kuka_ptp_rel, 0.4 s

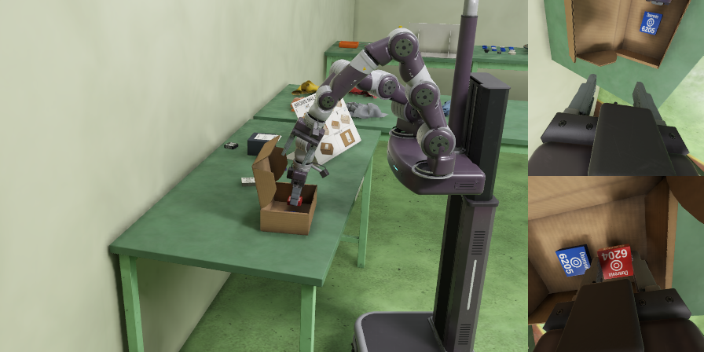R joints -22 53 6 97 -19 16 51, 489 -35 48, 17 -3 -99, -19 -98 0, 50. L joints -4 21 -6 120 8 20 -104, 503 145 281, 42 -8 -90, -89 17 -43, 63. Torso joints 733. Base. Camera 603 1980 965, 0 -93 -38, -100 0 0

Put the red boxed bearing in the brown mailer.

R: PTP_REL {A1 0.05, A2 2.69, A3 1.24, A4 -2.16, A5 -2.46, A6 -1.65, A7 2.50}
R: GRIP(46.6)
